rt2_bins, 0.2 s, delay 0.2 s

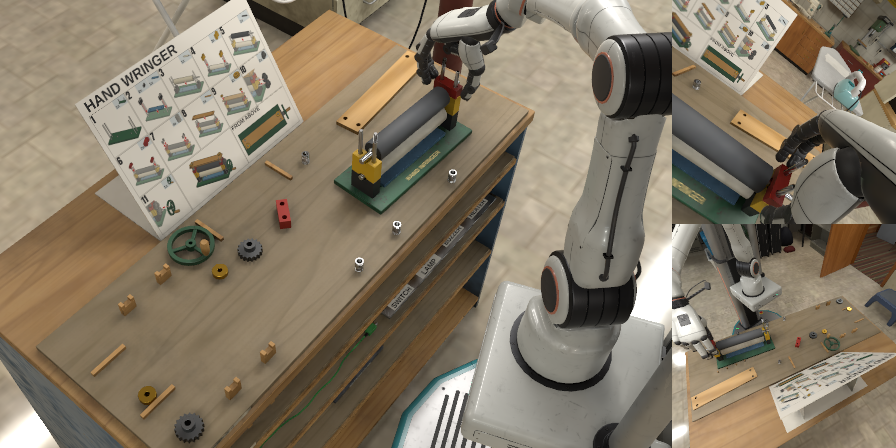R 386 -456 139, -1 -1 -100, 94 -35 -1, 66, tips 21 23 177, 34 110 178, 9 110 179, -14 57 87, -31 57 78. Camera 212 754 1172, 20 -59 -78, -94 -33 1

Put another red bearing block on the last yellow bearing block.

0 132 134 157 128 128 125 132 128 128 128 128 128 128 128 129 128 128 128 130 128 128 128
